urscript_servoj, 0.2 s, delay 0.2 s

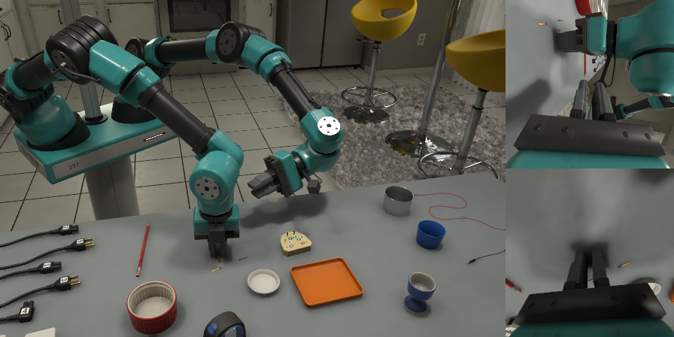R joints -13 64 72 -25 51 -110, 760 -92 814, 0 1 -100, 64 77 1, 12. L joints -2 68 49 52 86 -42, 746 40 906, -24 -93 -27, -35 -18 92, 12. Camera 1306 -515 1451, -61 59 -53, 69 72 1
servoj([-0.2289, 1.1101, 1.2635, -0.4291, 0.8966, -1.9283]) # right
rq_move(222) # right
servoj([-0.0266, 1.1868, 0.8639, 0.9122, 1.5022, -0.7369]) # left
rq_move(222) # left

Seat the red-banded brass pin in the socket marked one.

servoj([-0.2313, 1.1046, 1.2578, -0.4171, 0.9138, -1.9369]) # right
